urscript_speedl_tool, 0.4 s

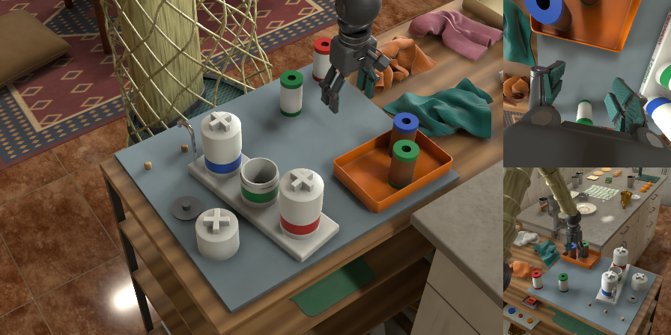R 186 977 1100, 0 100 0, -87 0 -49, 80. Camera 1940, -2 74 67, 100 2 0

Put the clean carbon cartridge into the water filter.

speedl(in_tool([-0.238, 0.059, -0.001, 0.00, -0.01, -0.38]), a=5)
rq_move(74)
